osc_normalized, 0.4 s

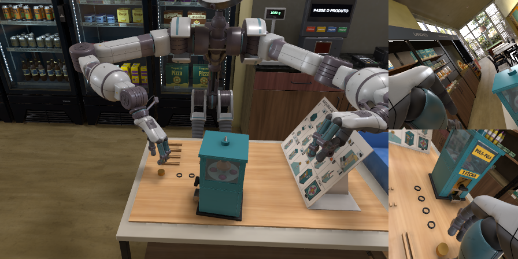R 668 -252 94, 0 0 -100, 76 65 0, 44, tips 21 26 153, 33 90 154, 9 91 155. L 973 235 331, 19 -52 -83, -28 78 -56, 2, tips 22 -42 154, 24 -75 155, 9 -54 93. Base. Camera 1608 -92 764, -87 -1 -50, -2 100 1

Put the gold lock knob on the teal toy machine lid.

[-0.004, -0.003, -0.112, 0.002, 0.005, -0.022, 0.25, 0.000, 0.000, 0.000, 0.000, 0.000, 0.000, 0.000, 0.000, 0.000, 0.000, 0.000, 0.000, 0.000, 0.000, 0.000, 0.96, 0.000, 0.000, 0.000, 0.000, 0.000, 0.000, 0.000, 0.000, 0.000, 0.000, 0.000, 0.000]
